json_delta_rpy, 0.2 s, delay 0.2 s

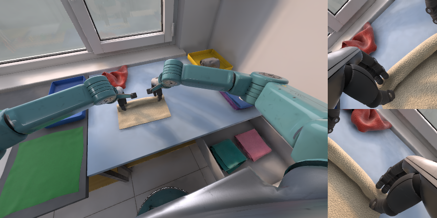R 588 -132 755, -6 5 -100, 100 6 -5, 23, tips 15 28 124, 21 66 125, 4 66 125. L 589 35 755, -5 -5 -100, -100 5 5, 24, tips 15 -28 124, 21 -67 126, 4 -66 126. Base. Head -20 54. Camera 203 -25 1204, 55 -20 -81, -34 -94 0

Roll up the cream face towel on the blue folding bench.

{"right": {"position": {"x": 6.3, "y": -0.1, "z": 1.9}, "rotation": {"roll": 0.0, "pitch": 1.5, "yaw": 0.0}, "grip": 0.25}, "left": {"position": {"x": 6.3, "y": -0.1, "z": 2.4}, "rotation": {"roll": -0.1, "pitch": 1.8, "yaw": 0.0}, "index": {"index_x": 0.3, "index_y": 1.1, "index_z": 0.2}}}
